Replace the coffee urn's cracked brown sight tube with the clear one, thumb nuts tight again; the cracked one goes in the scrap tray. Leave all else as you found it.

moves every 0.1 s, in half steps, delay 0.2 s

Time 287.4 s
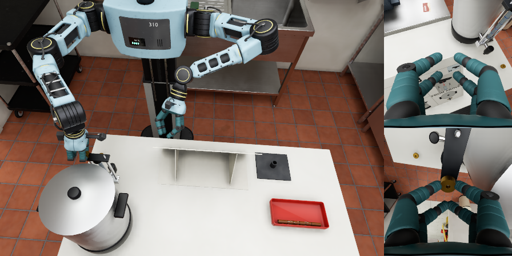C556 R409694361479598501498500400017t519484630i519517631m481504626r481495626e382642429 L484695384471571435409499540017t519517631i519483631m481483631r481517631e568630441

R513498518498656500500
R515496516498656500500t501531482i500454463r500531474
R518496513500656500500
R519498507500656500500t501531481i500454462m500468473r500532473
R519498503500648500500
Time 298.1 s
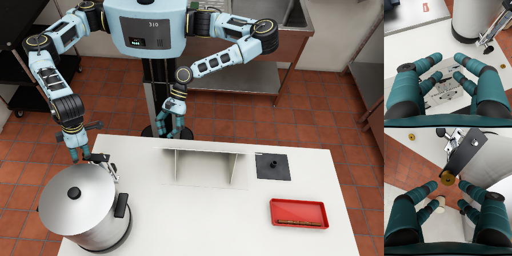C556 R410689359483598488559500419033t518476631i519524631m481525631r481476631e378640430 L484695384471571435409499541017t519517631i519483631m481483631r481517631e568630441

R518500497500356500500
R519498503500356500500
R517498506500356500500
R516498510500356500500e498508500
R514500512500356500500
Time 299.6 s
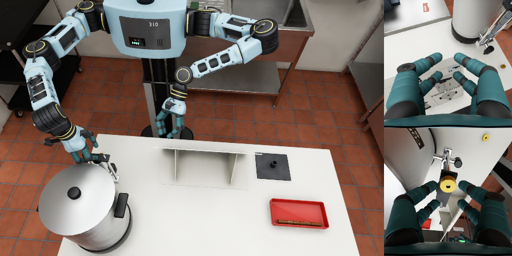C556 R418694362520598504482500598033t518476631i519524631m481525631r481476631e376646431 L484695384471571435409499540017t519517631i519483631m481483631r481517631e568629441

R501500504500502500500t500506499i500495500m500490500r500509500
R501500504500504500500
R499498504500506500500t500505500m500496500r500504500
R498498502500508500500t500504500i500495500m500496500r500503500
R498498502500512500500t500499500i500495500
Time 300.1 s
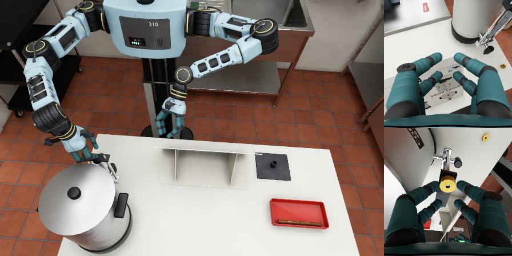C556 R418694362520598504483500598024t518481631i519521631m481517631r481483631e376646431 L484695384471571436409499540017t519517631i519483631m481483631r481517631e568629441

R500498502500520500500t500501500i500499500m500499500r500501500
R500498498500542500500t500517493i500476489m500477489r500523489
R499500494500568500500t500532482i500458470m500459470r500541470
R497500490498602500500t501538474i500451457m500456459r500544459e477494511
R492498489498630500500t501534478i500454462m500466469r500534470
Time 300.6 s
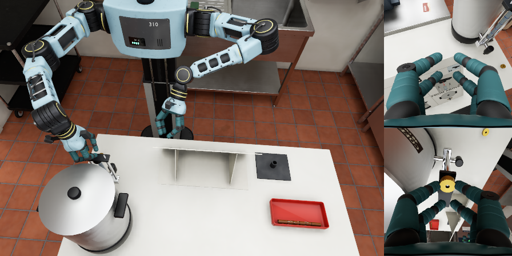C556 R418694361520598501499500600018t518483631i519517631m481506627r481494627e375646431 L484695384471571436409499540017t519517631i519483631m481483631r481517631e568629441

R488498490498646500500t500531481i500455465m500468472r500532473
R484496490498654498500i500456466m500468473r500531474
R483498492498656498500t500531482e500486500
R481498497498656498500
R480498501500656500500t500530482i500456467m500469474r500531475
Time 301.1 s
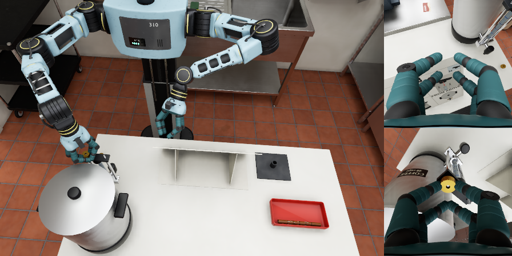C556 R416694358512598484580500560017t518484630i519517630m481505626r481495626e371645433 L484695384471571436409499540017t519517631i519483631m481483631r481517631e568630441

R479498505500656500500
R479498509500656500500t500530483m500469475
R482496513498658500500i500457467r500530476e540492482
R484496516498658502500e546492483
R487498520498656502500e552490480
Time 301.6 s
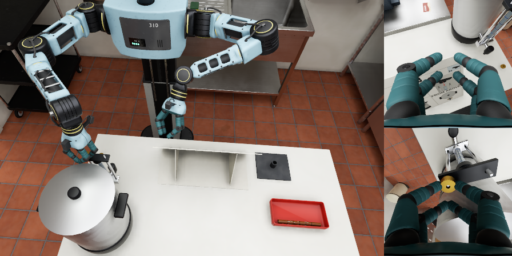C556 R412694358491598482589500454017t518484630i519517630m481505626r481495626e373643432 L484695384471571436409499540017t519517631i519483631m481483631r481517631e568630442

R491498522500656500500
R495498523500656500500
R500498524500656500500
R504498524500656500500
R509498521500656500500
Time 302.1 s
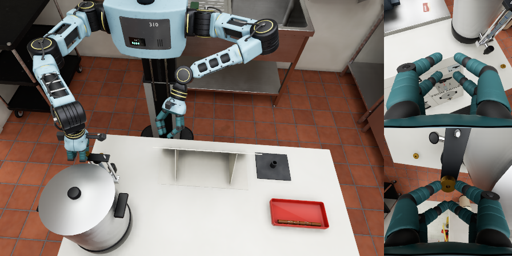C556 R409694361480598498509500400017t519484630i519517630m481505626r481495626e382642429 L484695384471571435409499540017t519517631i519483631m481483631r481517631e568630441

R511498519500656500500e535502493
R515498516500656502500
R518498511498656502500
R517498508498656500500
R517498504498648500500
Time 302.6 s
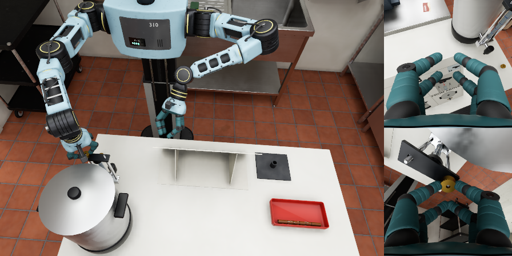C556 R412694365491598519409500458017t519484630i519517630m481505626r481495626e389644427 L484695384471571436409499540017t519517631i519483631m481483631r481517631e568630441

R510498502500606498500
R505498503500558500500
R501498504
hold
hold
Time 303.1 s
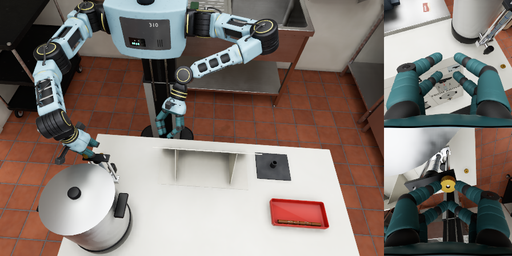C556 R415694365507598520406500535017t519484630i519517630m481505626r481495626e386646427 L484695384471571436409499540017t519517631i519483631m481483631r481517631e568630442

hold
R497498505500494498500t500516494i501475488m500483490r500517490
R497498505500484498500t500501500i500501500m500499500r500499500
R493498505500460500500t500498500i500502500m500502500r500498500
R489498506500430500500t500496500i500504500m500504500r500497500
R484498504500400500500t500494500i500506500m500511502r500490502e526490496
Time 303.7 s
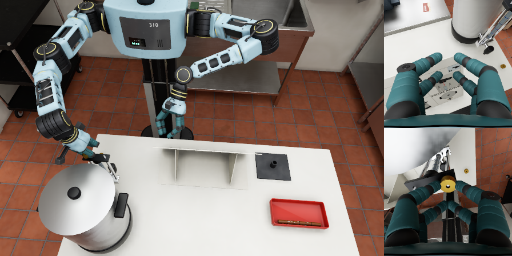C556 R415694365507598520405500531020t519482630i519519631m481506627r481493627e386646427 L484695384471571435409499540017t519517631i519483631m481483631r481517631e568630442

R482498503500376500500t500493500m500513503r500487503e521488495
R482494501500364500500t500496500i500503500m500513503r500487503e512486498
R484492498500358500500t500499500m500509502r500491502e500488500
R485484494500356500500m500506501e492484501
R486478490500356500500t500501501r500497501
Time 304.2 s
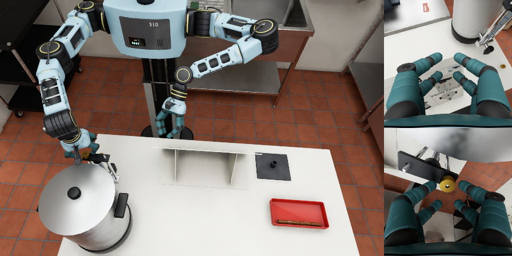C556 R412694365491598519410500457034t519475630i519524631m481520630r481480630e389644427 L484695384471571435409499541017t519517631i519483631m481483631r481517631e568630441

R490476487500356500500r500498501
R494480487500356500500
R498486486500356500500
R500494486500358502500e465492511
R504498485500358502500
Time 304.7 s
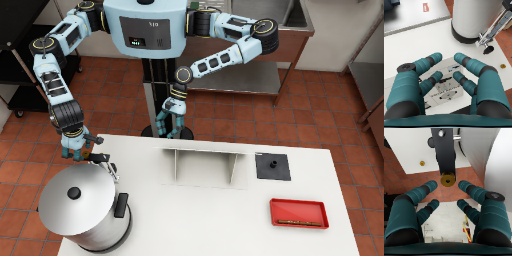C556 R409690362480598502491500400033t519476631i519524631m481524631r481476631e385641428 L484695384471571436409499541017t519517631i519483631m481483631r481517631e568630441

R508498487502356502500
R511498490502356500500
R513498494502356500500e468504513
R516500496500356500500e470506513
R516500500500356500500e473508512
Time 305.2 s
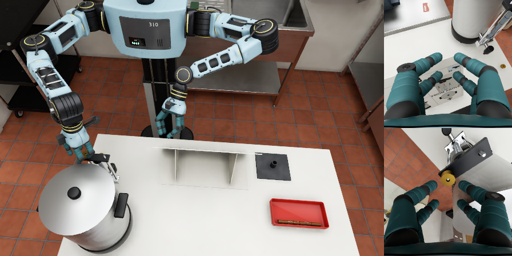C556 R411689358487598484581500441033t519476631i519524631m481524631r481476631e377641431 L484695384471571436409499541017t519517631i519483631m481483631r481517631e568630441

R517498504500356500500e483510507
R517498506500358500500
R518498510500356498500
R514500512500356498500
R513508516500356500500
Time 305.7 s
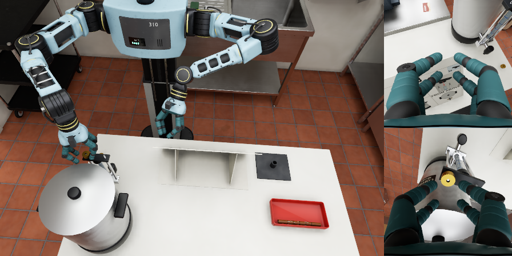C556 R415690358505598480596501529033t519476631i519524631m481524631r481476631e371642433 L484695384471571436409499540017t519517631i519483631m481483631r481517631e568630441

R509516519500356500500e523514489
R507522519500356500500e530512487
R505524519500364500500e536508485
R502518516500402500500
R500510512500446500500
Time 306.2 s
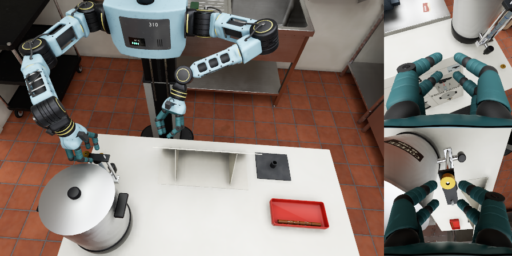C556 R418692361520598497515500599033t519476631i519524631m481524631r481476631e373645432 L484695384471571435409499540017t519517631i519483631m481483631r481517631e568630441

R499502506
hold
hold
hold
R500498502498502500500t500506500i500496500m500491501r500505500
R500498502498504500500
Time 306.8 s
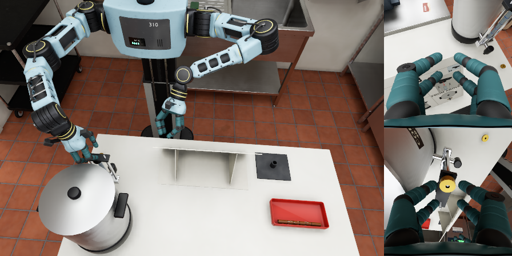C556 R418694362520598504481500598033t519476631i519524631m481524631r481476631e376646431 L484695384471571435409499540017t519517631i519483631m481483631r481517631e568630441

R498498502500506500500t500506500i500496500m500496500r500505500
R499498504500508500500t500505500i500496500m500496500r500505500
R498500502500512500500t500501500i500496500m500498500r500505500
R500500502500520500500i500496500
R500500498500542500500t500509497i500490497m500489496r500510497
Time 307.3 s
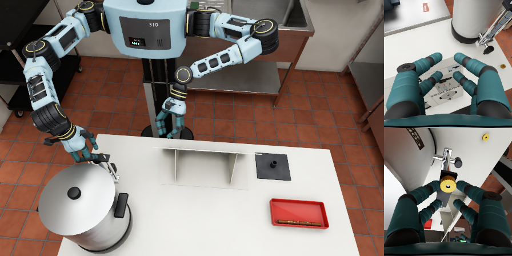C556 R418694362520598503484500599023t519481632i519521631m481517631r481481631e376646431 L484695384471571436409499540017t519517631i519483631m481483631r481517631e568630441

R499498494500568500500t500523489i500471486m500471484r500527485
R497498490500600500500t500532481i500459472m500461471r500538472
R494498489498626500500t500527486i500463478m500474482r500526482e477492511
R490498489498640498500t500523489i500467481m500479486r500521487
R487498492498646498500t500521490i500468482m500480488r500520488
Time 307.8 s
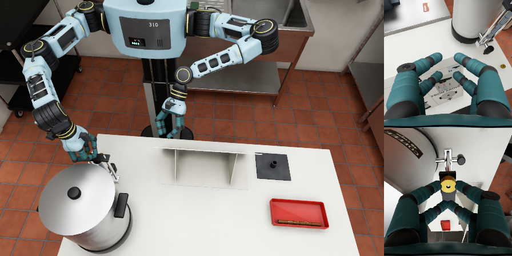C556 R418694360520598497519500598018t519484630i519518631m481504627r481494627e374647432 L484695384471571436409499540017t519517631i519483631m481483631r481517631e568630441

R485498494500648498500i500469483m500481488r500519488
R483498496500648500500t500521491m500482489r500518489
R482498501500648500500t500520491i500470484e517484491
R482498503498648500500i500471485m500483490r500517490
R481498507498648500500t500519491m500484490r500516490
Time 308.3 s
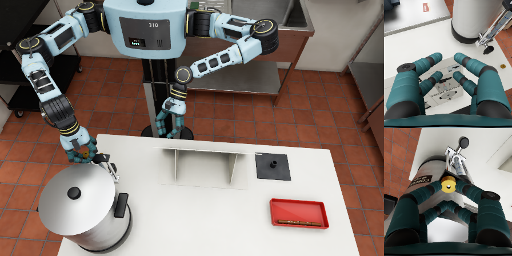C556 R415694357507598481594500535018t519484630i519518631m481504627r481494627e370645433 L484695384471571436409499540017t519517631i519483631m481483631r481517631e568630442

R481498511498650500500t500519492i500472486r500516491
R484498515500650500500
R486498516500648500500t500518492m500485491r500515491e548492481
R491498520500648500500i500473486
R493496519498648500500
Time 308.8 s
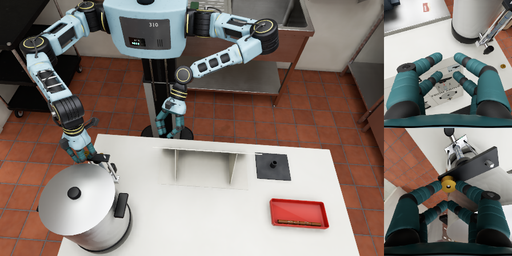C556 R411694358487598484576500435018t519484630i519518631m481504627r481494627e375643431 L484695384471571435409499540017t519517631i519483631m481483631r481517631e568630441

R497498521498648500500
R501498522498648500500
R505498521500648500500t500519492i500472486m500484491r500516491
R507498519500648500500t500520491i500471485m500483490r500517490e539506490
R511498517500648500500e533504493
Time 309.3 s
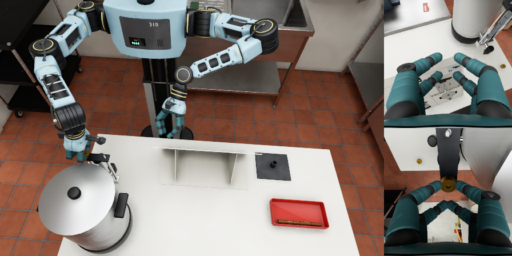C556 R409694362480598504482500402018t519484631i519518630m481504627r481494627e384643428 L484695384471571435409499540017t519517631i519483631m481483631r481517631e568630441

R512498514500648500500e522502497
R516498512500648500500
R515498508500648500500
R517498504500648500500
R514498502498642500500
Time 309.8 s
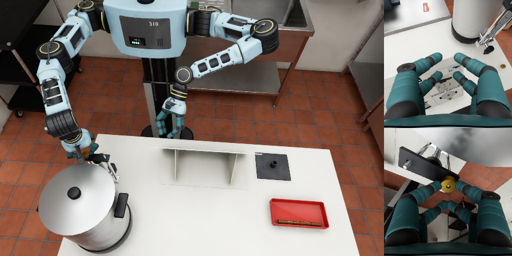C556 R412694365494598520405500468018t519484631i519518631m481504627r481494627e389644427 L484695384471571435409499540017t519517631i519483631m481483631r481517631e568629441

R510498501498602500500
R504498501500556500500
hold
hold
hold
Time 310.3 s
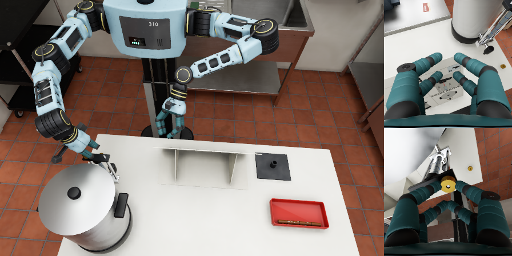C556 R416694365510598518413500550018t518484631i519518631m481504627r481494627e385647428 L484695384471571436409499540017t519517631i519483631m481483631r481517631e568629441

hold
R499498506500502500500t500510496i500484493m500491495r500509495
Rt500501500i500501500m500499500r500499500
Rt500498500i500502500m500502500r500498500
R499494506t500496500i500504500m500504500r500496500
R497470507498500500500t500492500i500508500m500514502r500489502e504480497
R494448511498496500500t501491500m500516503r500486503
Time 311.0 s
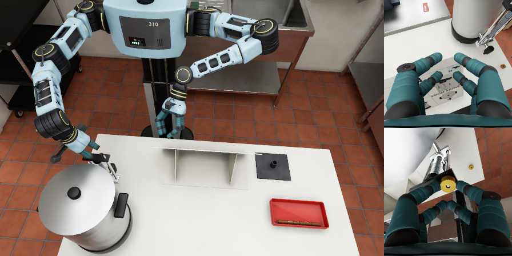C556 R416694365511598518414500552022t518482631i519520631m481506627r481492628e385647428 L484695384471571436409499540017t519517631i519483631m481483631r481517631e568629441

R480444543500476500500t501496500i500503500m500514503r500487503
R467462580500450500500m500509502
R455504602502414500500t500501500m500506501r500495501
R449542603502386500500e409524544
R449576591504368499500e429530539
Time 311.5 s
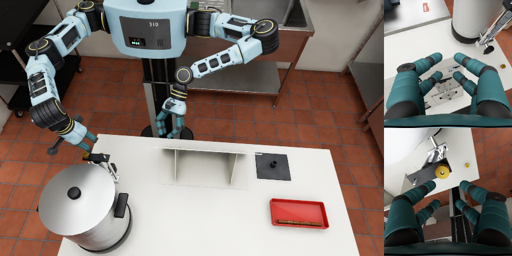C556 R414687370508598518409500542037t519473631i519526631m481522630r481477631e378643430 L484695384471571436409499541017t519517631i519483631m481483631r481517631e568629441

R454594574504360499500e444532535
R460608558504358501500r500499500e456536531
R465612550502358502500e458536532
R470616541502358500500e466536529
R473618536502360500500e468538531
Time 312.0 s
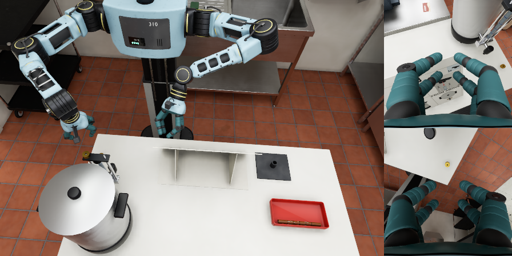C556 R403701387491598518410499456036t519474631i519526631m481526631r481475631e362649438 L484695384471571436409499541017t519517631i519483631m481483631r481517631e568630441

R476620530502360500500e474536528
R480622527502360500500e474534530
R485624524500358500500e476532530
R491626524500358500500e480530527
R495628523500360500500
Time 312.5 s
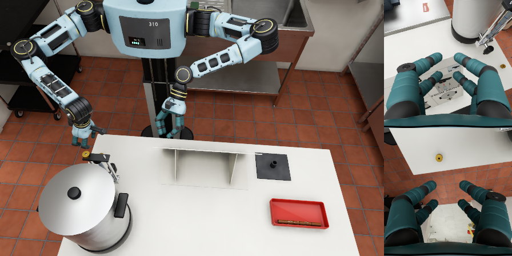C556 R397725393479598502489500401036t519474631i519526631m481526631r481474631e355656445 L484695384471571435409499541017t519517631i519483631m481483631r481517631e568629441

R499626520500370500500
R500614516500400500500
R502596512500436498500
R501562508500468498500
hold
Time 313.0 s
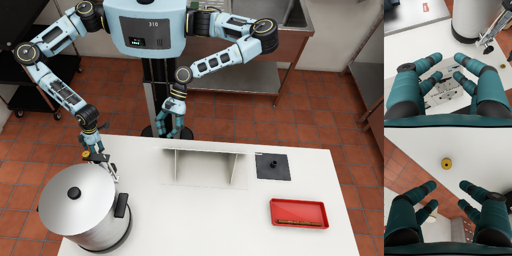C556 R396752397485598485574501433036t519474631i519526631m481526631r481474631e352663450 L484695384471571436409499540017t519517631i519483631m481483631r481517631e568630441

hold
hold
hold
hold
hold
R500500500
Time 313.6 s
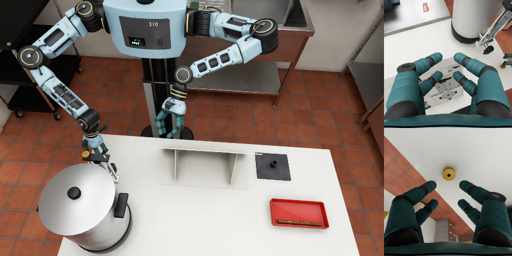C556 R397760398488598483583500444036t519474631i519526631m481526631r481474631e353666450 L484695384471571435409499540017t519517631i519483631m481483631r481517631e568629441

R502500500
R502500500
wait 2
R500516502
R500536502
R500548500
